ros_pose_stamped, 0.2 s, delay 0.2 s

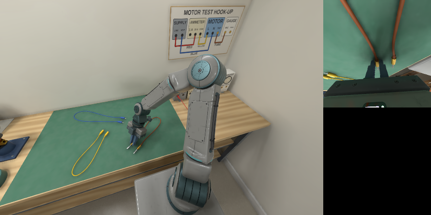R 354 198 15, -28 41 -87, -82 -57 0, 12. Base. Camera 1 125 610, 69 -21 -69, -29 -96 0
pose: {position: {x: 0.3543, y: 0.1978, z: 0.0154}, orientation: {x: -0.855, y: 0.450, z: 0.229, w: 0.120}}
gripper: {position: 0.0118}
base: {forward: 0.0000, left: 0.0000, turn_left: 0.000}

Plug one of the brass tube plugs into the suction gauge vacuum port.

pose: {position: {x: 0.3577, y: 0.1944, z: 0.0488}, orientation: {x: -0.849, y: 0.462, z: 0.223, w: 0.125}}
gripper: {position: 0.0000}
base: {forward: -0.0001, left: 0.0000, turn_left: 0.000}
